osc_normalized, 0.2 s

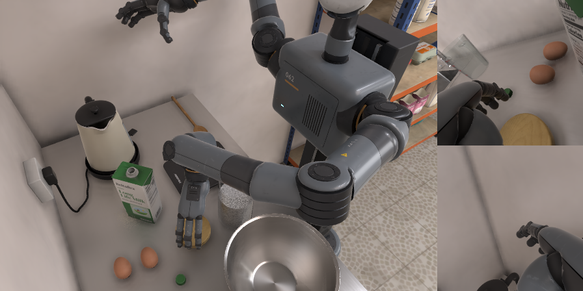R 458 -298 434, 72 27 -64, 39 -92 5, 96, tips 16 -37 106, 32 130 106, 6 131 108, -21 131 104. L 532 54 60, 0 1 -100, -62 -78 0, 96, tips 17 23 117, 30 -116 117, 6 -117 118, -19 -117 115. Camera 681 470 830, -34 -59 -73, -86 51 -1

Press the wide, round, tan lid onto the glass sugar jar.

[0.000, 0.000, 0.000, 0.000, 0.000, 0.000, -1.00, 0.000, 0.000, 0.000, 0.000, 0.000, 0.000, 0.000, 0.000, 0.000, 0.000, 0.000, 0.000, 0.004, 0.005, -0.040, 0.000, 0.000, 0.000, -1.00, 0.000, 0.000, 0.000, 0.000, 0.000, 0.000, 0.000, 0.000, 0.000, 0.000, 0.000, 0.000]
